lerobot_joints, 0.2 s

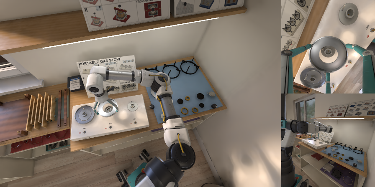R joints 95 36 -77 91 -91 102 85, 564 -102 925, 0 0 -100, -86 51 0, 134, tips 0 -72 200, 64 38 199, -64 37 199. Torso joints 259. Base. Head -39 60. Camera 135 -49 1765, 38 -31 -87, -63 -77 0
{"j1.pos": 95.1, "j2.pos": 35.8, "j3.pos": -76.6, "j4.pos": 90.6, "j5.pos": -91.4, "j6.pos": 102.2, "j7.pos": 85.1, "grip.pos": 77, "thumb_x.pos": 0.0, "thumb_y.pos": -71.9, "thumb_z.pos": 199.5, "index_x.pos": 64.0, "index_y.pos": 38.1, "index_z.pos": 199.4, "middle_x.pos": -63.7, "middle_y.pos": 37.1, "middle_z.pos": 199.3, "t1.pos": 258.5, "forward.pos": 0.0, "left.pos": 0.0, "turn_left.pos": 0.0, "pan.pos": -39.4, "tilt.pos": 60.2}

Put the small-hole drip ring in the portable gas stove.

{"j1.pos": 94.3, "j2.pos": 35.9, "j3.pos": -77.1, "j4.pos": 91.0, "j5.pos": -92.4, "j6.pos": 101.3, "j7.pos": 85.2, "grip.pos": 68, "thumb_x.pos": 0.0, "thumb_y.pos": -50.2, "thumb_z.pos": 200.6, "index_x.pos": 34.0, "index_y.pos": 20.5, "index_z.pos": 200.3, "middle_x.pos": -34.0, "middle_y.pos": 19.2, "middle_z.pos": 199.8, "t1.pos": 258.5, "forward.pos": 0.0, "left.pos": 0.0, "turn_left.pos": 0.0, "pan.pos": -39.4, "tilt.pos": 60.2}
